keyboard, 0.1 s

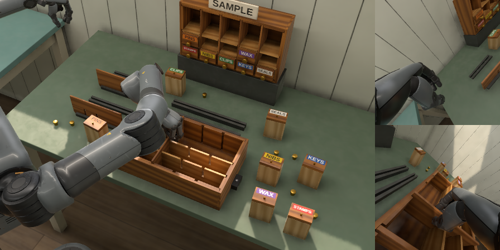R -51 1072 947, 7 100 -8, 90 -9 -42, 1, tips 16 36 123, 24 54 125, 6 54 124, -14 43 56. L -469 898 1365, 0 100 0, -64 0 -77, 20, tips 17 -29 124, 25 -65 125, 6 -65 124, -13 -40 66. Base. Camera 1164, 0 73 68, 100 0 0

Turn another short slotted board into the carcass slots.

R> f3 x1 thumb -1 -6 2 index 0 4 1 middle 0 3 1
